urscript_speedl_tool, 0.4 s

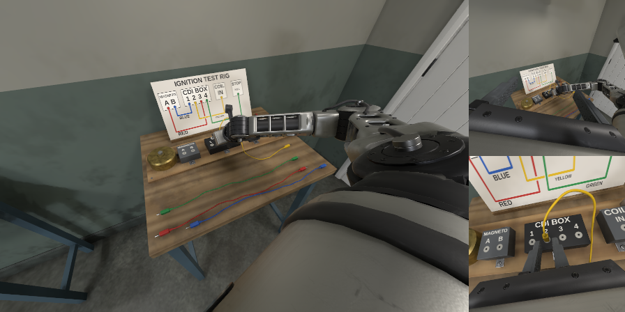R -52 417 517, -33 71 62, 88 -1 48, 22. L -224 -44 42, 21 18 96, 96 17 -24, 110. Base. Head -40 45. Camera 502, 0 71 71, 100 0 0

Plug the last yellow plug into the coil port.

speedl(in_tool([-0.020, 0.058, -0.135, -0.48, -0.12, -0.86]), a=5) # right
rq_move(205) # right
speedl(in_tool([0.000, 0.000, 0.000, 0.00, 0.00, 0.00]), a=5) # left
rq_move(0) # left
set_base([0.000, 0.000, 0.000])
set_head([0.00, 0.00])
